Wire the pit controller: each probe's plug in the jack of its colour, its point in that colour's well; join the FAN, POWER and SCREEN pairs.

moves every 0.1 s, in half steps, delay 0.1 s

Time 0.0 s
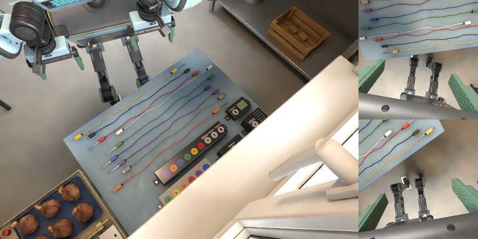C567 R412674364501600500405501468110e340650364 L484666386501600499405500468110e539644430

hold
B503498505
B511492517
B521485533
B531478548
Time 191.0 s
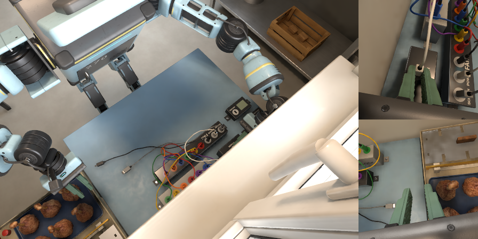C567 R435701273541582460430500428023e335661298 L561730318446571454435500576012e554681411

hold
hold
hold
hold
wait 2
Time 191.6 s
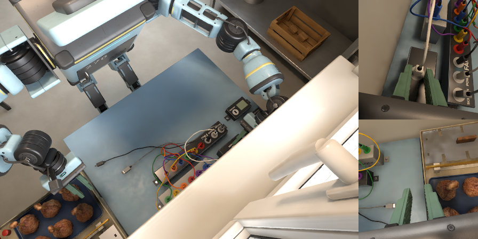C567 R434701273541582460430500428023e335661298 L561730318446571454435500576022e554681411

L509488510
L522476524
L531484541
L528498554
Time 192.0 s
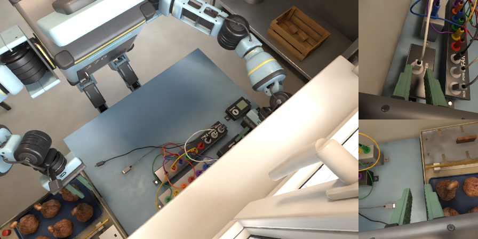C567 R434701273541582460430500428023e335661298 L565727323446571454435500576022e556679415

L504498564
L477488569e531486594
L457482574498504499500
L440476572494510495500
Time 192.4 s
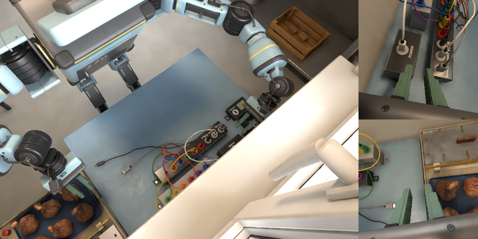C567 R435701273541582460430500428023e335661298 L562724338446571454436501577022e562677434

L431472567486520488500
L427468559474534478500
L425470550465546471500
L424474541460552470500
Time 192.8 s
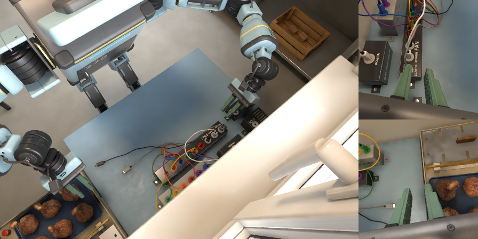C567 R434701273541582460430500428023e335661298 L544717352447571454462529588022e563675453

L425480531460554470500
L426486517462552468500
L426492498462550468500
L427500481462550468500
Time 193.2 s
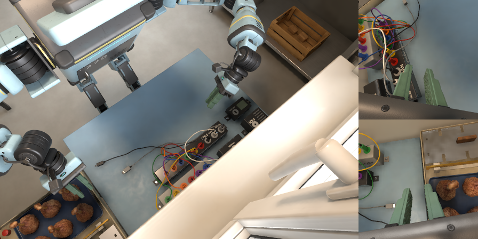C567 R434701273541582460430500428023e335661298 L530715355446571454502556583022e562676458

L427508466463552469500e503510459
L427512453462552471500e502512442
L428514446460550470500
L428518446462550468500
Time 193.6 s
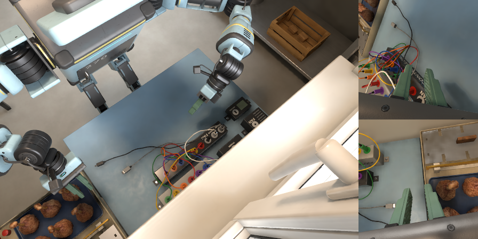C567 R434701273541582460430500428023e335661298 L514717345445570455545571554022e562679446

L428516446462550468503
L430516444459550468500
L428516443459550468500
L428516446462550468500e478510420
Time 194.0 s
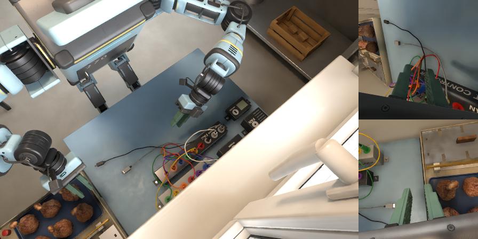C567 R434701273541582460430500428023e335661298 L498720333445570455575565509025e559684429

L428516446462550468500e474506421
L430516444462550468500e469510422
L430516444460550470500e465512424
L430516444460550470500
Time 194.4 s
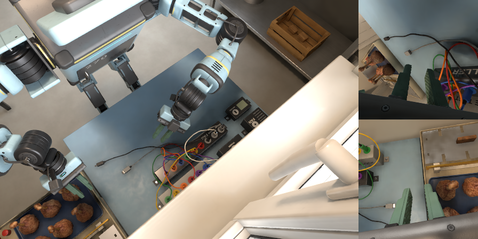C567 R434701273541582460430500428023e335661298 L482724320445571456583541462025e553686411

L431516445459550468500
L436520449462548468500
L443530456468542473500
L456542466477528484500
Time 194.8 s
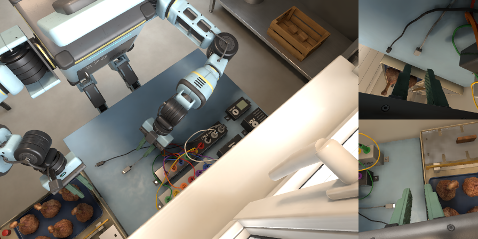C567 R434701273541582460430500428023e335661298 L468729309445571456568507427025e543689397

L468548476486516491500
L482544485
L491536492498500499500
L497518497
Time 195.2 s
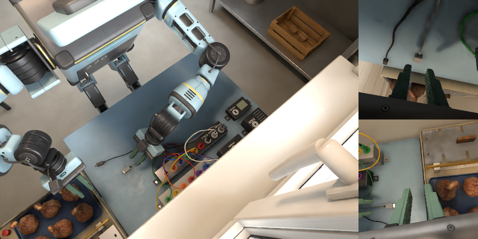C567 R434701273541582460430500428023e335661298 L463739305445571455563500422025e538694393

L500504500
hold
hold
L489510491
L477518484
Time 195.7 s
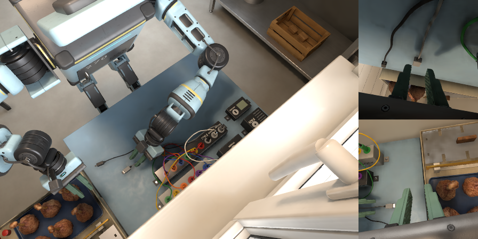C567 R435701273541582460430500428023e335661298 L462739304445570455563500422025e537695392

L471524481e472504477
L474524481e474504478
L480522483
L486520491
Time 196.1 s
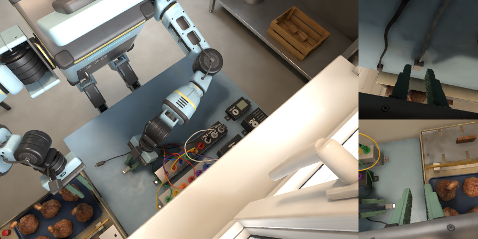C567 R434701273541582460430500428023e335661298 L456745300445571455563500422025e531696388

L494510495
L497504497
hold
hold
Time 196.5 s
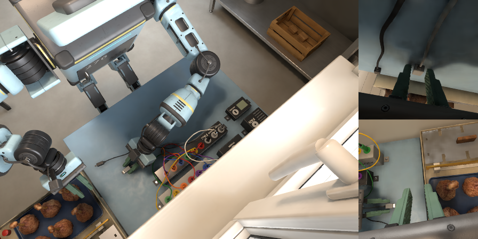C567 R434701273541582460430500428023e335661298 L455746300445571455563500422025e530697387

hold
L500500500500498500475
hold
hold
hold
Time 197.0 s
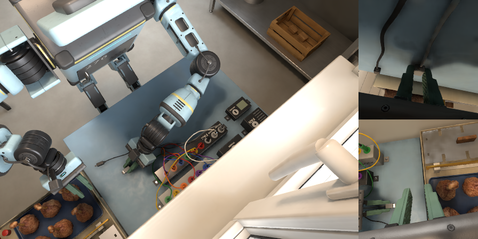C567 R434701273541582460430500428023e335661298 L455746300445570455564500423016e530697387

L502488501505496504500
L502466501511486509500
L506444505521474515500
L510432516529464521500
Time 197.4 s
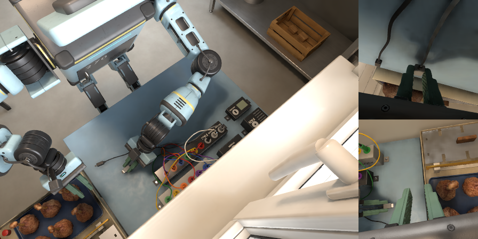C567 R434701273541582460430500428023e335661298 L456739300445571455571511431016e532694387

L524432533534456528500
L542446556537452531500
L558464574538450532500
L566480586540450533500
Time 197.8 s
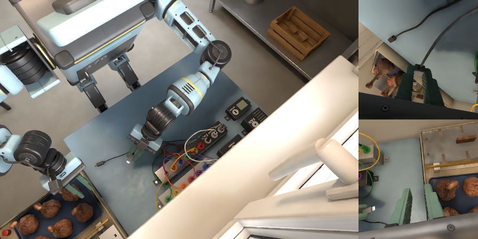C567 R434701273541582460430500428023e335661298 L465727311446571454584543466016e543690397

L571490593540450533500
L574492595540450533500e558498605
L577492592540450533500e551492610
L582494586541450532500e542490613
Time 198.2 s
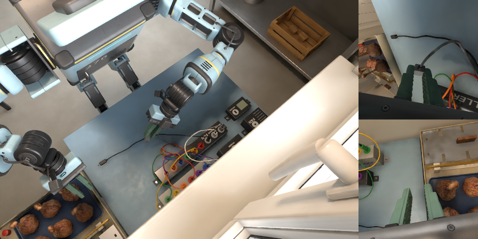C567 R434701273541582460430500428023e335661298 L483725334445570454571568520016e556690421

L587494580541450532500e533488613
L594492575540448533500e525482614
L599492569540448533500e517478611
L602492562540450533500e509474601
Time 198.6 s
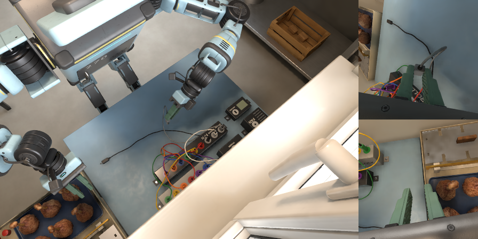C567 R434701273541582460430500428023e335661298 L501723349446570454542570558016e561686446

L606492554540450533500
L607492550538450532500
L609492547538450532500
L611492545540452530500
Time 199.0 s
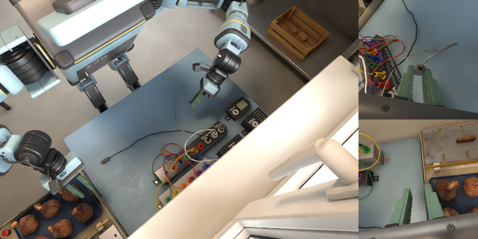C567 R434701273541582460430500428023e335661298 L525721360446570454497553584016e560681463

L611490545540452530500
L609490547538450532500
L609492544537450531500
L607494540538452529500
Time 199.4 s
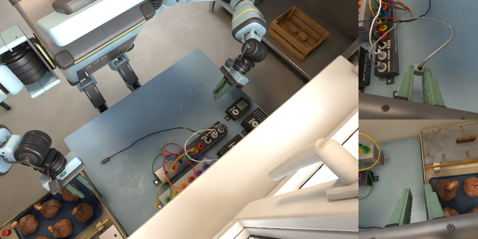C567 R434701273541582460430500428023e335661298 L549719371446570454455522586016e559678471

L595502511534460525500
L572514464520474517500e514506439
L547530437509488508500e514512423
L526544441
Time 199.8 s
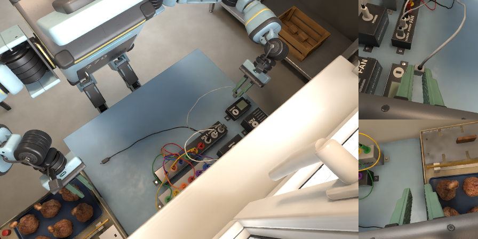C567 R434701273541582460430500428023e335661298 L566722366445570455436499576016e561679461

L509552461
L501548480
L501534493
L500516497
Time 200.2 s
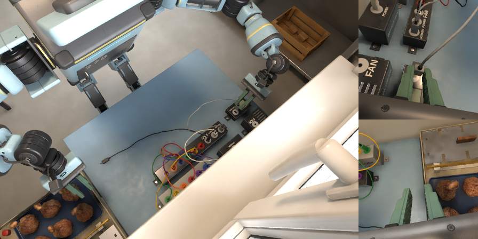C567 R435701273541582460430500428023e335661298 L567732361446571455435500576016e561683454

hold
L500502500
hold
L500500500
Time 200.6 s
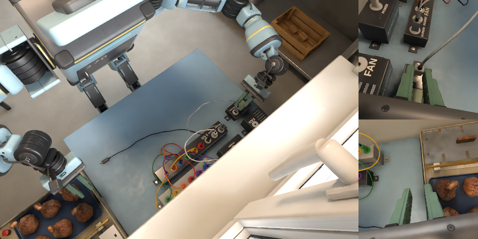C567 R434701273541582460430500428023e335661298 L567732361446571455435500576016e561683454

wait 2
L501508498
L504516498
L503518500
L501514498
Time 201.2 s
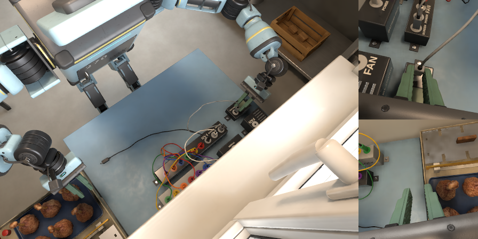C567 R434701273541582460430500428023e335661298 L568735361446571455436500576016e561684454

L498518499
L500524500
L500532500
L500538500
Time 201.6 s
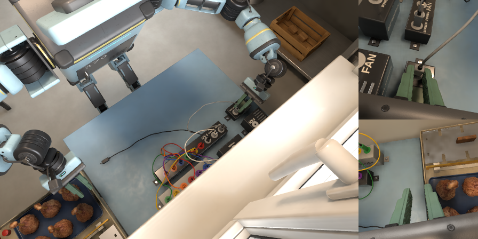C567 R434701273541582460430500428023e335661298 L568737361445570454436500576016e561685453

L500536500
hold
L499522502
L499512502
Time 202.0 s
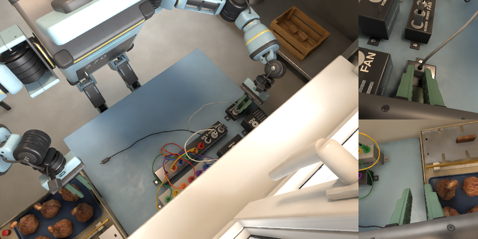C567 R434701273541582460430500428023e335661298 L568738361445569453436500576016e561686453

L500504500
L500496500
hold
L500494500
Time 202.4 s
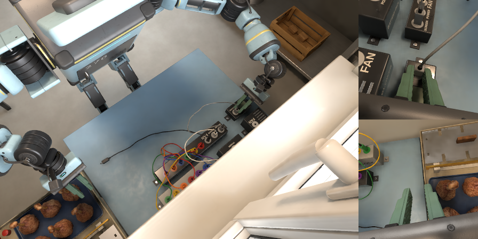C567 R435701273541582460430500428023e335661298 L568738360446571455435500576016e561685453

hold
hold
L500494500500500500510
hold
hold
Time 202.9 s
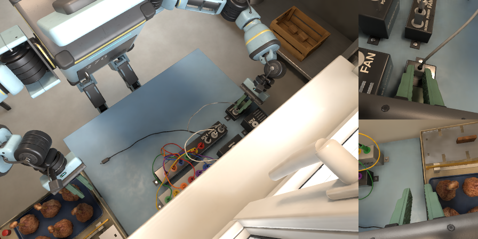C567 R434701273541582460430500428023e335661298 L568737360446571455435500576026e561685453

hold
hold
L499502502
hold
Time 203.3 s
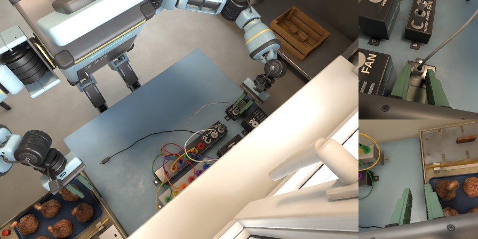C567 R435701273541582460430500428023e335661298 L568737360446571455435500576026e561685453

hold
hold
L512484510
L522466524498502499500
